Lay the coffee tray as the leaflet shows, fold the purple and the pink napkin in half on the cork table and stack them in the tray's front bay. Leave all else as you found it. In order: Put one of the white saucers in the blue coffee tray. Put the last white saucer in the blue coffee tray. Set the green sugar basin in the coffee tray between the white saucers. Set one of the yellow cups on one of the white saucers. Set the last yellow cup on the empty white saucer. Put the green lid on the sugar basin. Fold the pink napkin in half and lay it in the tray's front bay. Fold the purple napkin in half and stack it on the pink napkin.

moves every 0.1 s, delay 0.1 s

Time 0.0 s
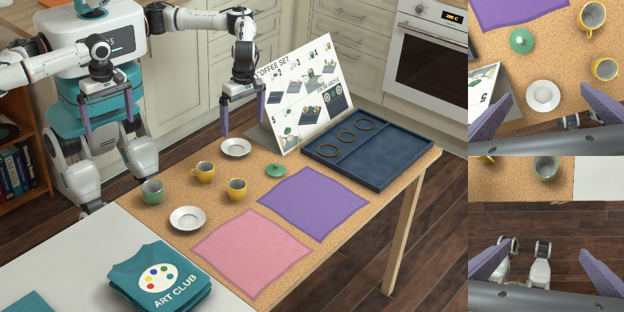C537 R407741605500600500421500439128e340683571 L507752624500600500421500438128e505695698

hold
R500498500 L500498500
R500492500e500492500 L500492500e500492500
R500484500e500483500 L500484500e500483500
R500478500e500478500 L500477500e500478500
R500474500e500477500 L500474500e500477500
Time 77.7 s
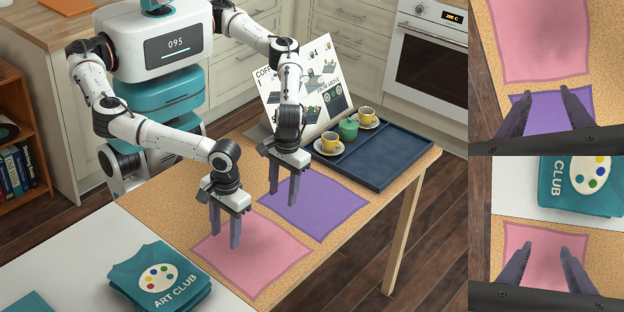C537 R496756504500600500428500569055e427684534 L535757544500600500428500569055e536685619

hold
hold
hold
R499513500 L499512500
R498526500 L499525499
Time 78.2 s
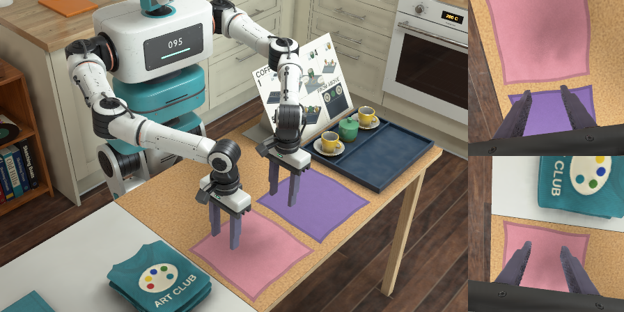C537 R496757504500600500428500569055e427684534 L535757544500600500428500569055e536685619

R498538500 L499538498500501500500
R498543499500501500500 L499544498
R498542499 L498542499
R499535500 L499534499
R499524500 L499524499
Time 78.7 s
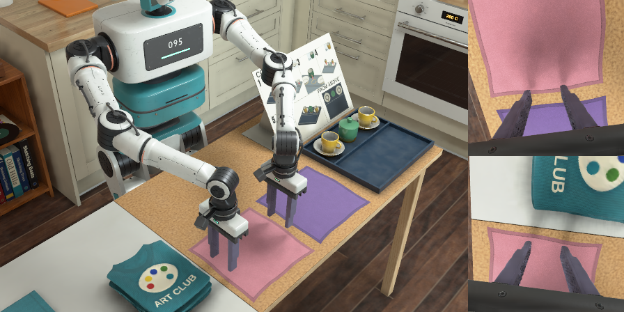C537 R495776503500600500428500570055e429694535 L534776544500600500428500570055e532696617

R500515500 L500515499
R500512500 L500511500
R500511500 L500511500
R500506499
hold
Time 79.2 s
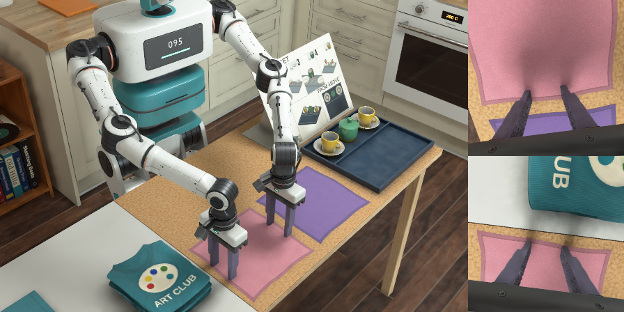C537 R495785504500600500428500570055e430699537 L534785543500600500428500570055e528701616

hold
R500504500500500500490 L501503500500500500490
R500503500500500500490 L501503500500500500490
R500503500500500500490 L501502500500500500490
L501502500500500500490
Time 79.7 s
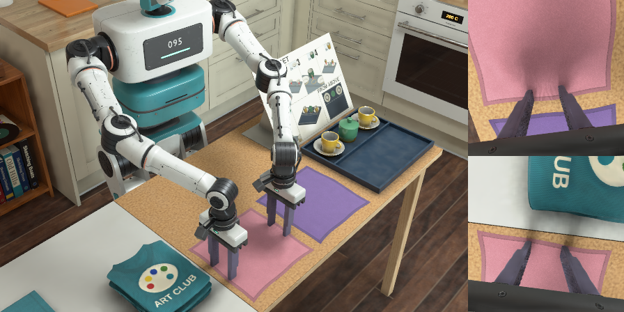C537 R495785504500600500428500570053e430699537 L534785543500600500428500570045e528701616

R499503499500500500490 L501502500500500500490
R500503499501500500490 L501502500500500500490
R500503499500500500490 L501502500500500500490
L501502500500500500490
R499503500500500500490 L501502500500500500490
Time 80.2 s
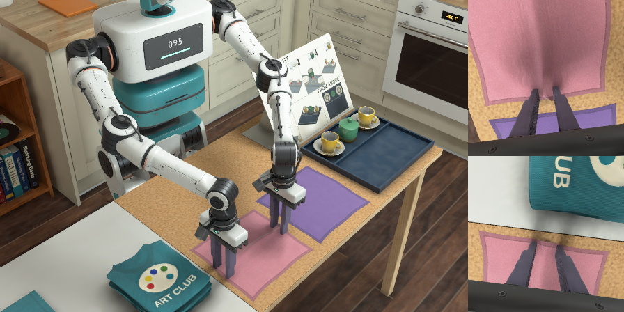C537 R495785504500600500428500570036e430699537 L534785543500600500429500570018e528701616

R499503500501501500490 L501502500500500500491
R499503499500501500490 L501502500500500500492
R499503499500500501490
R499502500500500501491 L501502500501500500495
R499502500500500500492 L501501500
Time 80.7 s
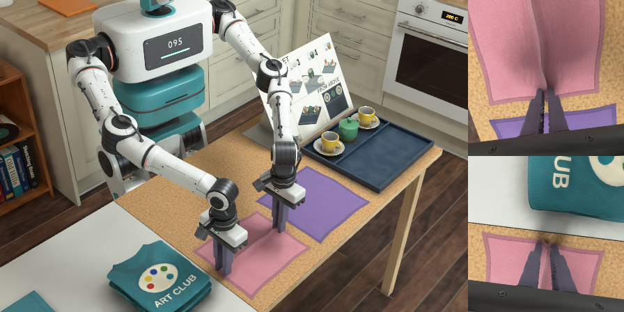C537 R495785504500600500429500570007e430699537 L534785543500600500429500570002e528701617

R499501500500500500495
L501500500
R499500499
R499499499 L501499501
hold
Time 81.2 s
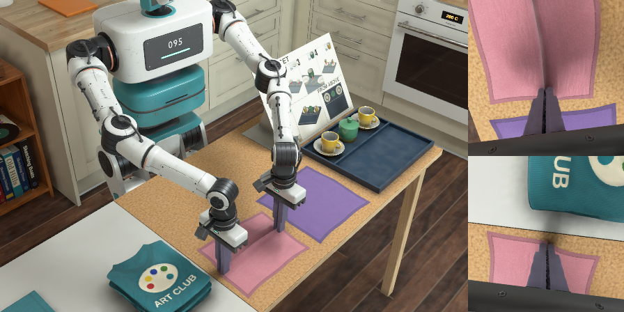C537 R495785504500600500429500570002e430699537 L534785543500600500429499570002e527701616

R500497500 L501498500
R500492500 L500493500
R500487499 L500487500e507490503
R500486500 L500485500e507489503
R499488500 L500487501500500500500e506492502
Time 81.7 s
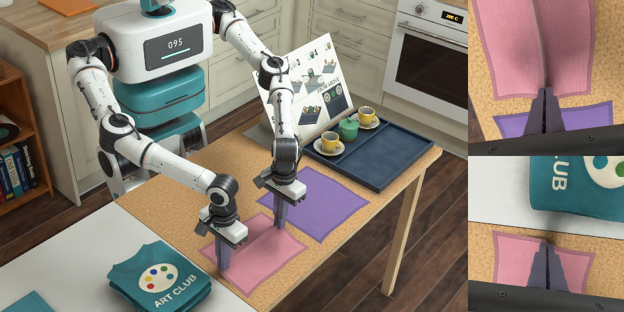C537 R495781504500600500429500570002e429697536 L534781543500600500429500570002e529699617

R499492500 L500492501
R500497500
hold
hold
R500489499 L500489499
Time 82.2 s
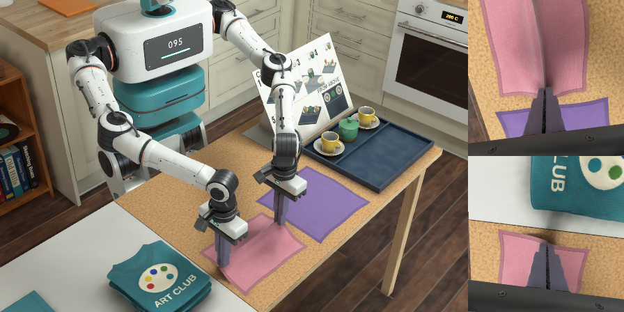C537 R495778504500600500429500570002e428695535 L534778543500600500429500570002e531696617

R501478499 L501478499
R501471499 L502471499
R501470499 L501470499
R501469498 L501469499
R501470499 L501470499
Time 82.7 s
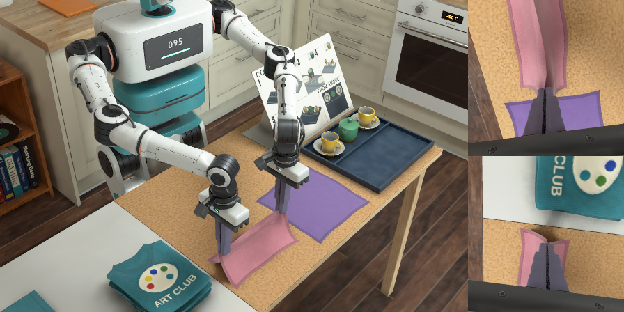C537 R495765503500600500429500570002e427689534 L534765543500600500429500570002e533691618

R501476499 L501476499
R499485501 L499484500
R495502505 L494502505e506498504
R490518510 L490518510e511505508
R487524514 L487524514
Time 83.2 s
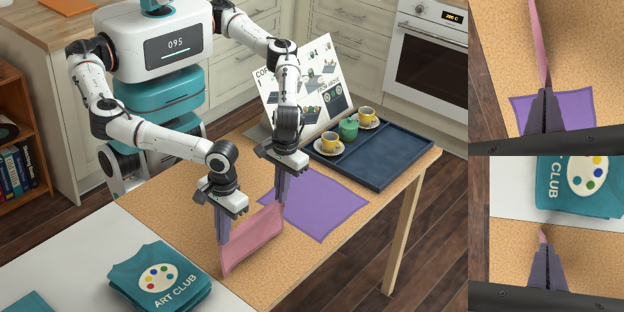C537 R494758504500600500429500570002e426685533 L533758544500600500429500570002e535686618

R485523515 L485523515
R483522516 L484522516
R483522516 L484522516
R484521516 L484522516
R484522516 L484521516
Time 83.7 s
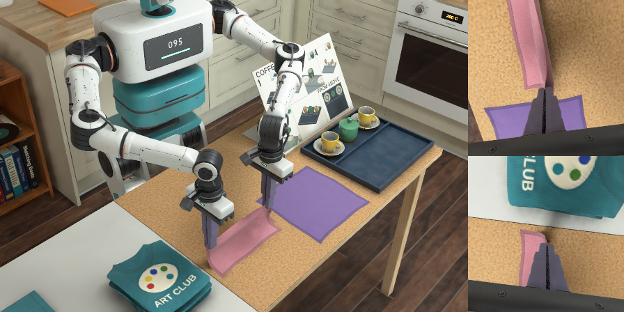C537 R486771513500600500429500570002e414690530 L525771552500600500429500570002e541692624

R484522515 L484521516
R484521516 L485521516
R486518514 L486520515e503505504
R488516512 L488516512e502504503
R493509507 L493509507
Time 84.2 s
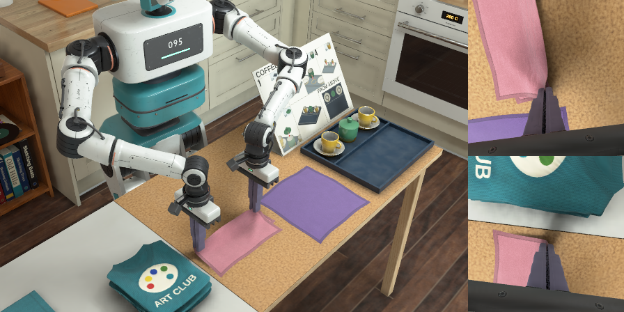C537 R477782521500600500429500570002e405694528 L516782560500600500429500570002e544697628

R498503503
hold
hold
R494500505 L494500506
R488500511 L489500512
R486500514 L487500514
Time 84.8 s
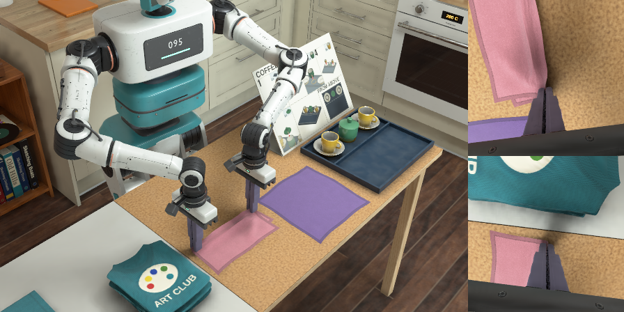C537 R475783523500600500429500570002e403695528 L514783562500600500429500570002e544698629

R488500512 L488500512
R492501507 L493501507
L498500503
hold
L500500500
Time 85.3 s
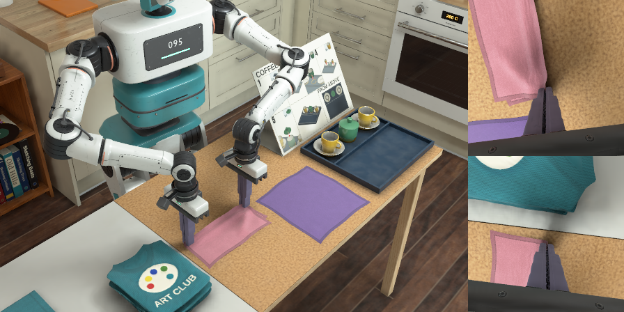C537 R470783528500600500429500570002e398695528 L509783567500600500429500570002e546698631

hold
hold
hold
L499500500
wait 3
R505488496 L505488495
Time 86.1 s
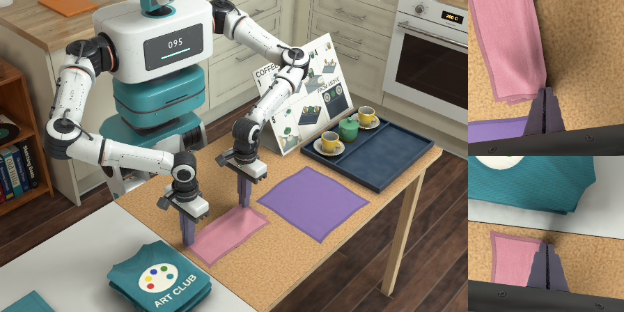C537 R470783528500600500429500570002e398695528 L509783567500600500429500570002e546698630

R509475491e508485498 L509476490
R512467488e510481498 L512468488
R514464488e510485499 L513465487
R514462487 L514463486
R514463487 L514463486
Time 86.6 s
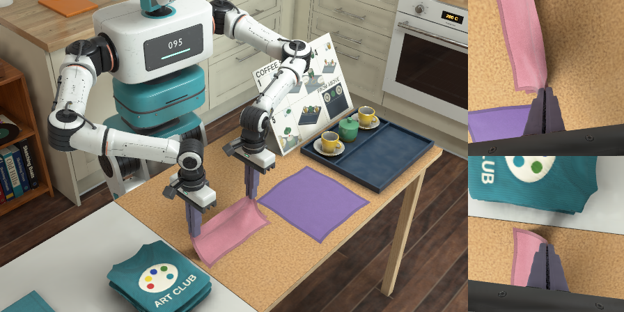C537 R476768522500600500429500570002e401688527 L515768562500600500429500570002e546692629

R517464488 L516463487e498479496
R520465490 L521465489e500479499
R528467495498500497500 L529468493497500498500
R536472500497501494500 L538472498495501495500
R544478506495502492500 L546478504493502494500
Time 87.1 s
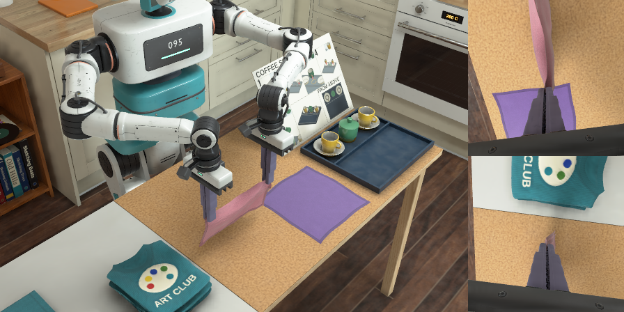C537 R488749518503600499429503570002e410681528 L527749556502600497429503570002e547682629

R550483510494502490500 L551483508492502493500
R553487513494502489500 L554487511491502493500
R553488514494502488500 L555488512491502492500e521493536
R552488514494502488500 L555489513492502492500e518493536
R552488515494501489500 L554488513492501493500
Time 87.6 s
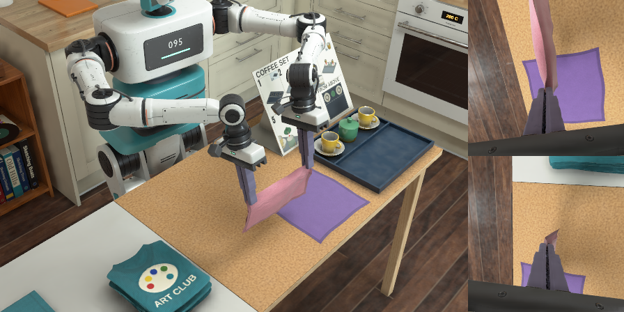C537 R516740524521597488434523572002e425677533 L556741562515597482434524571002e558677646

R552489514494502489500 L554488512492501493500
R552488514495502488500 L555488512492502492500
R552487515495502488500 L554488512492502492500
R552487515494502489500 L554487512492502492500e507501530
R552488514494501489500 L554487513492501492500e505500528
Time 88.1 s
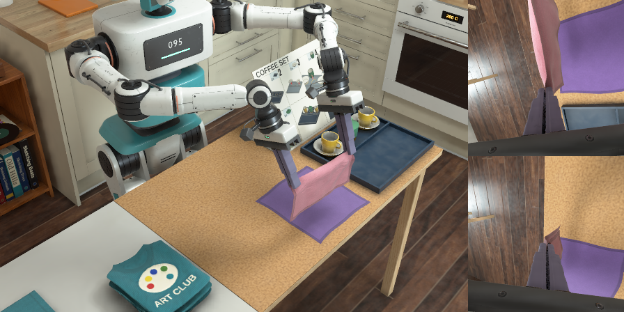C537 R544734533540589478444543571002e441677542 L586734569527590467441543568002e565677665

R550489514495501489500 L552488512492501492500e503500527
R541490511496501490500 L543490510493501493500
R530491508496501492500 L531492507495501495500
R515495503 L516496504
R504499500 L505499501
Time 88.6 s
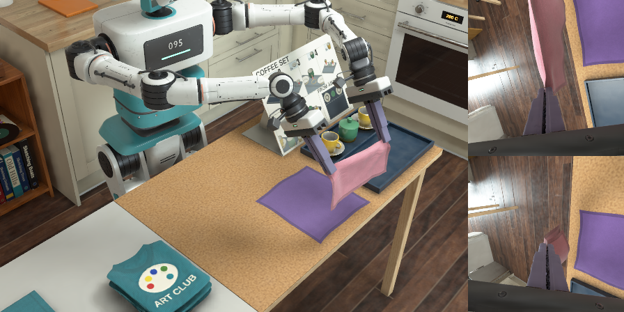C537 R566728540553579471453556568002e455677554 L608728574536582456448557563002e566678677

R500500499
hold
hold
hold
hold
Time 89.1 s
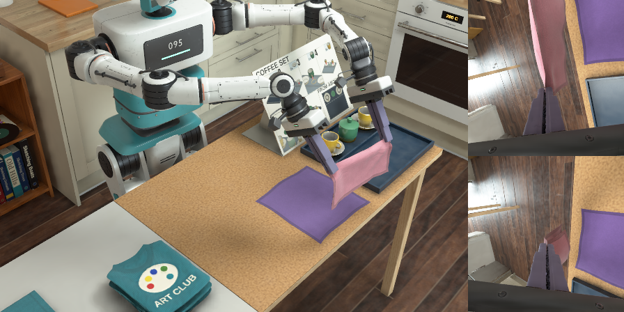C537 R566728540553579471453557568002e455677555 L609728574536582456448557563002e566678677

hold
hold
hold
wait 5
B499500496
B498500489
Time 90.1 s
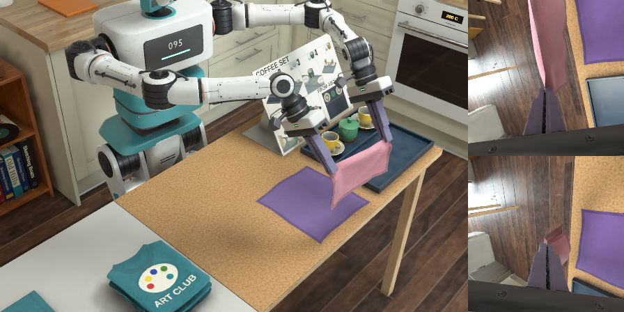C537 R566728539553579471453557568002e455677555 L609728574536582456448557563002e566678677

B496500480
B494500472
R499500499 L499500499 B492500463
B491500455
R499500499 B489501448
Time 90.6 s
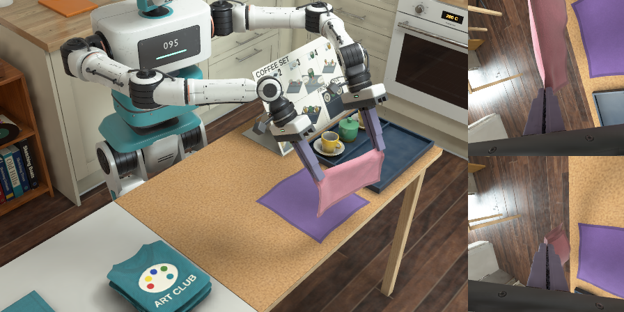C537 R555728530551579466459557572002e445677556 L600729562532582453453557568002e566678668

L500500499 B488501442
B487501436
R499499500500501500500 B486501430
B485501426
L499499500 B484501423
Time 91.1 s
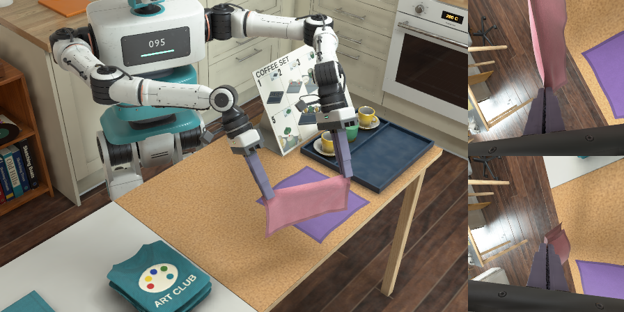C537 R519728511541579455477557579002e419677561 L571729531520582447470557577002e563678642

B484501421
R499500500 B484501420
B483501419
B483501420
B484501422
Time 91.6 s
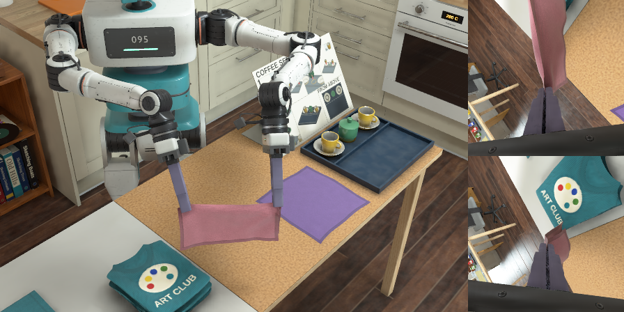C537 R468728500526579445502557582002e387677578 L523729503504582443495557582002e549678611

B485501425
R501500500500500500500 B486501429
B486501433
B487501439
R500500500 L501500500 B489501445
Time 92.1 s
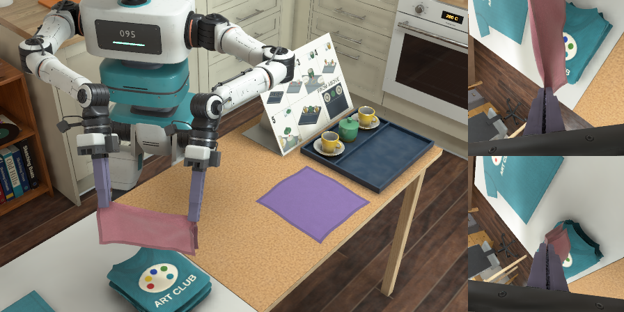C537 R420728504510579440525557578002e364677601 L473728492488582444518557580002e528678588

B490501452
R500501499 L501501500 B492500459
R501500500 B494500468
L501500500 B495500476
L502500499 B497500485
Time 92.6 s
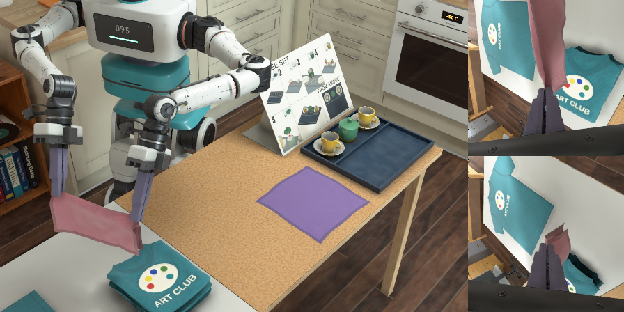C537 R391728513499579439539557573002e353677619 L442728492478582447532557576002e513678577

R502500500 L503500500 B498500494
B495500505
B485500517
B473499530
R503497502 L503498502 B462499543
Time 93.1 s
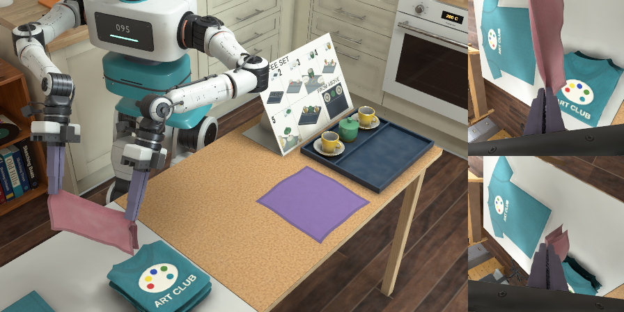C537 R392729516499579439539556573002e355677622 L443729495478582448532557576002e514678580

B453498553
R501499500 L502499501 B445497561
R500499500 B440496567
L500498501 B437496572
R500499501500499500500 B435496574
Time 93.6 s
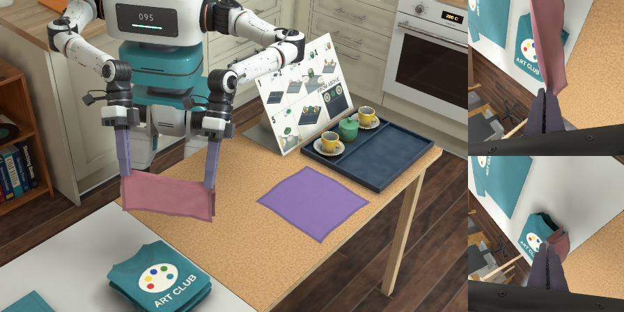C537 R437729537511579440523557579002e378677633 L491729527489582444516557581002e543678626

R500500500 L500500500 B436495572
B439495569
B445496564
B451498556
R499501499 B460499546
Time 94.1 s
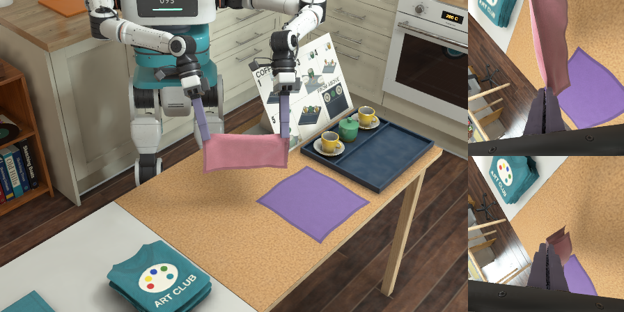C537 R486728578527579445500557582002e404677654 L540728582504582443494558581002e564678691

B470499534
R498501498 L498501498 B481499522
R498501497 L498501497 B492500510
R498501498 L499501497 B504500507
B516500516
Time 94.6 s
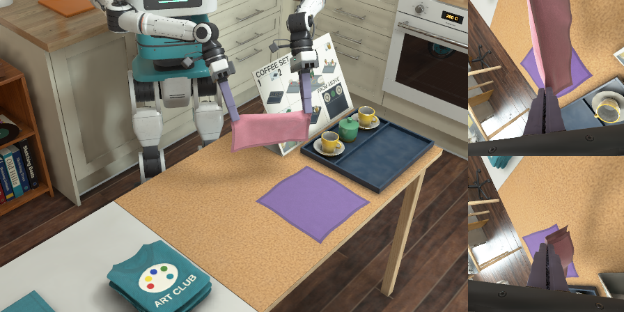C537 R502728598533579449491557582002e412677664 L556728609511582443484558580002e568678720

R501501499 L501502499 B527501530
L503502500 B537502543
R503501500 B546502553
R502501500 L502501500 B554503562
B559504568
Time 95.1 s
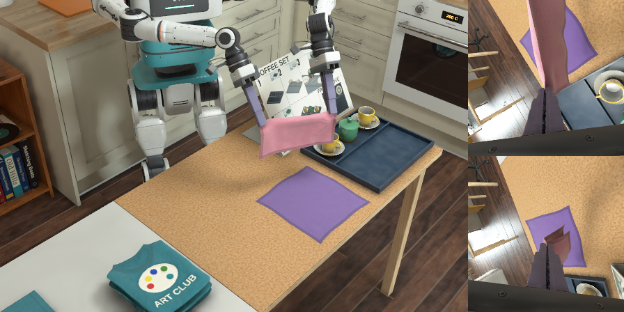C537 R527728592540579454480557580002e428677646 L579728609518582446474557578002e576678720

B563504573
L501501501 B564504575
B564505574
B561505570
B556504565
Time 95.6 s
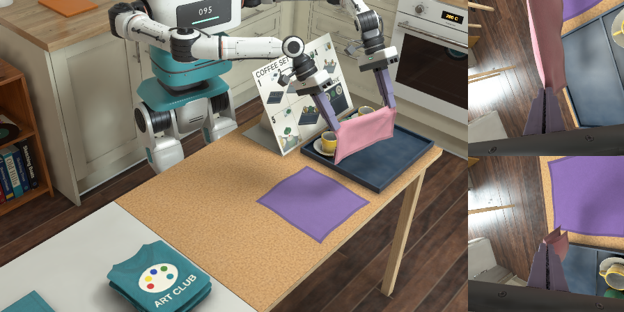C537 R581728589551579466459556572002e471677615 L626728621532582453454557568002e592678727

B550503558
L499498500 B542502548
B532501537
R499499500 L499499499 B521500525
R498499500500500499500 B510500512
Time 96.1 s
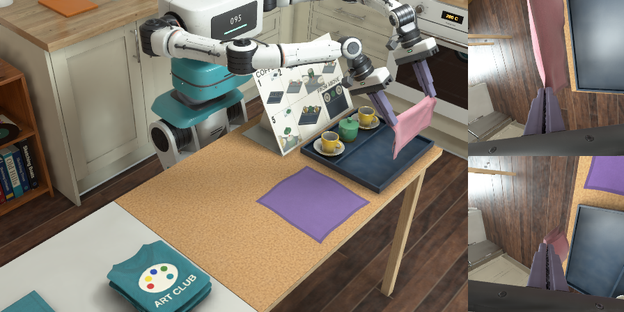C537 R621729597556580477445556562002e508677600 L658729637541582460441557557002e604678734

R498499499 L498499499
hold
R499499500500500500500
hold
hold
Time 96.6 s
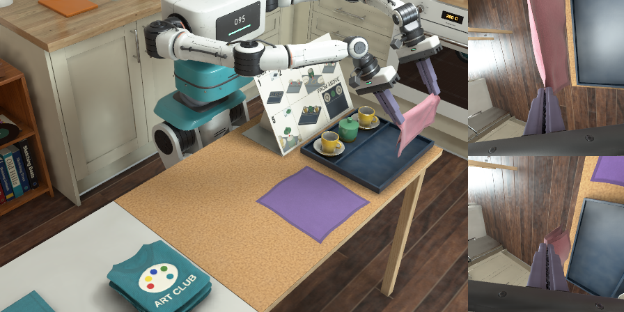C537 R624728598557579479445557561002e511677598 L661728639542582461440557556002e604678735

hold
L500500500
R500500500
hold
hold
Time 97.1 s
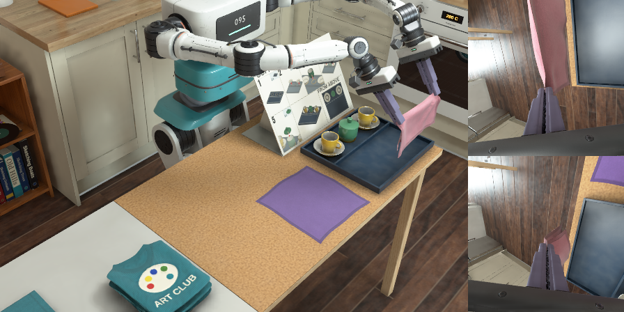C537 R624728598557579479445557561002e511677598 L661729639542582461440557555002e605678735

hold
hold
hold
hold
hold
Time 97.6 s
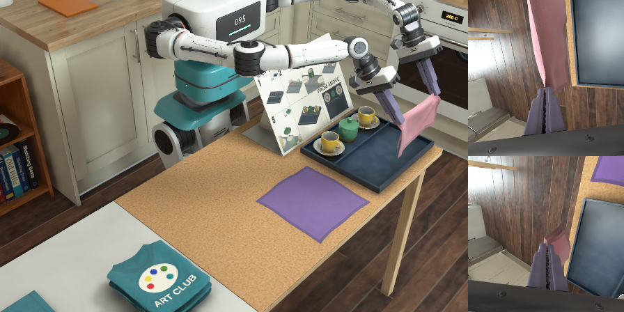C537 R624728598557579479444557561002e511677598 L661729639542582461440557556002e605678734

hold
R498512498 L499512498
R497525497 L497524497
R495535497500501500500 L496534496500501500500
R494539497500501501500 L496538497
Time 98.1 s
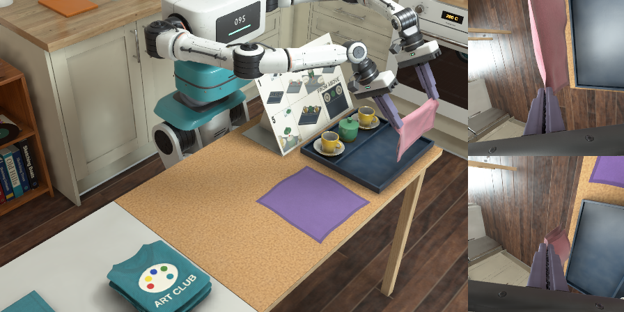C537 R623734598557579478444557561002e511680597 L660734638542582461440557555002e605680734

R494537501502500502500 L495537500502500502500
R493532504503499503500 L494532504503500504500
R490528508504499504500 L490527509504500504500
R487525512504499505500 L487525513504500504500e500504503
R484524514504500505500 L485524515504500504500e500502505
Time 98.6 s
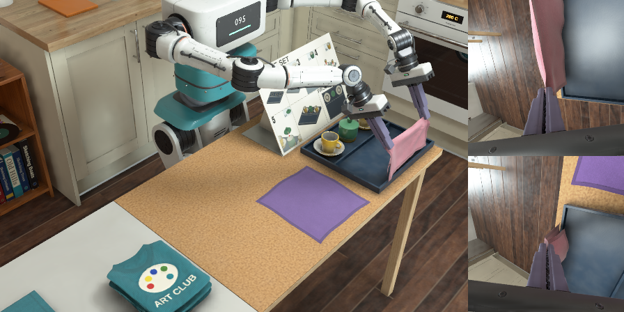C537 R619752599554582482442552563002e510689595 L657752639538585464438552558002e605687733

R484524515504500504500 L485523515504500504500
R484524515504499504500 L485523515504500504500
R484523515504499505500 L485524515504500505500
R484523514504499505500 L485524515504500505500
R484523515504499505500 L484524515505500505500
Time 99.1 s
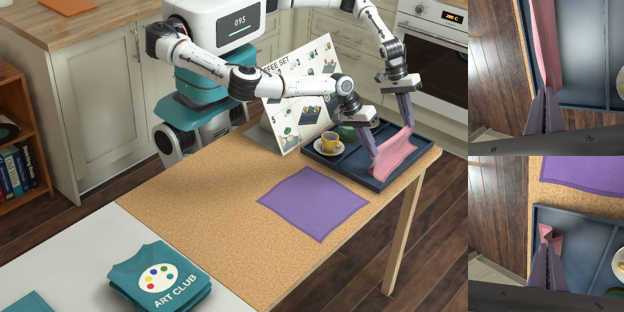C537 R611765607547587488438542566002e508694594 L648765647531590471434543562002e604689737

R484522515504499505500 L484522516505500505500
R483522516505499506500 L483522516505500505500
R484519515505499505500 L485519515505500505500
R487516512504499504500 L487516513505500504500
R492509507503500503500 L492509507503500503500
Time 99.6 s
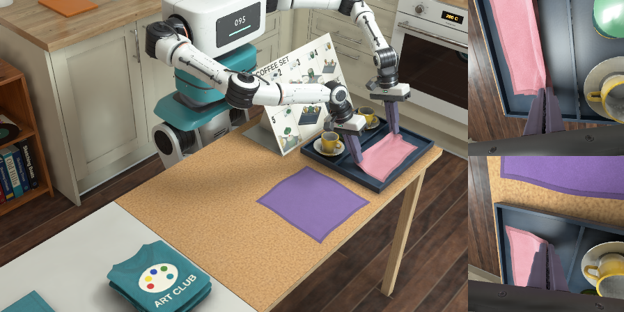C537 R602777615539592497433531568002e506700593 L639777655522595479431531565002e604692739

R497503502 L498503502
hold
hold
R506489495498500498500 L506489495498500498500
R512478489496500496500 L512478490496500496500e501490500
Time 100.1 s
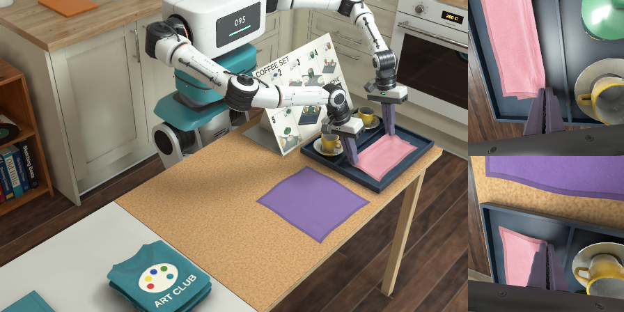C537 R600780617536593499432527568002e506701593 L637780657520596481430527566002e604693739

R515469485495501495500 L515469486495500495500
R517466483495501494500 L517466483495500494500
R520466481494501493500 L520467481494500493500
R523468478492502492500 L523468478492500491500
R525471476490502490500 L525471476491500490500
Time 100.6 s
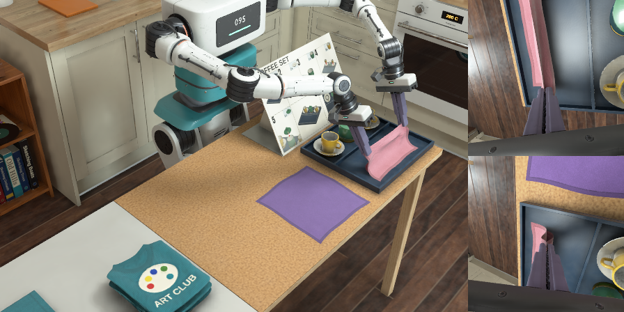C537 R608764609545589490436540566002e507693592 L646764649529592472433540563002e604688738

R526473475490502489500 L527473475490500489500
R525477476490502489500 L525477476489500489500
R522484479491501490500 L522484480490500490500
R513502488495501494500 L513502488
R503519497 L503519497e500505496
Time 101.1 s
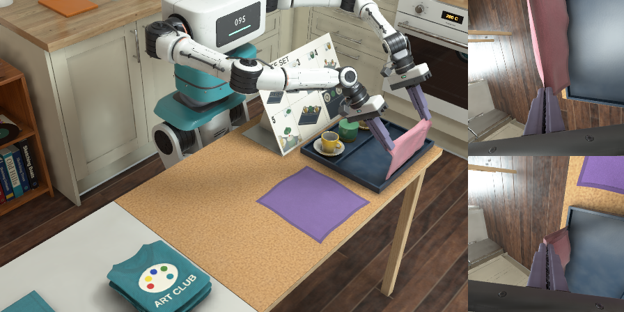C537 R622751596560575474448562559002e509689595 L659751637545578457443563554002e604688736

R494526505501500502500 L494526506501499501500
R488525512503499504500 L488525512503499503500
R484523516505499505500 L484524516505500505500
R481522517506499506500 L482521518506500507500
R479519519507499508500 L480519519507500508500
